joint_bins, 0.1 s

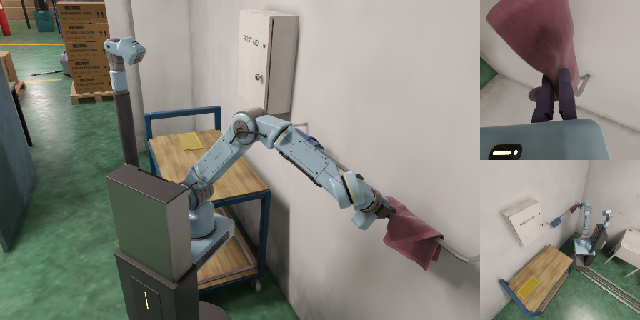R joints 91 31 -8 81 53 63 -20, 126 -657 1238, 65 -55 -53, 39 -35 85, 8. Torso joints 578. Base. Camera -729 -682 1794, 75 46 -48, 53 -84 3

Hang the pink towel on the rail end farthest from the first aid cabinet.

130 129 129 134 133 125 120 0 128 128 128 128
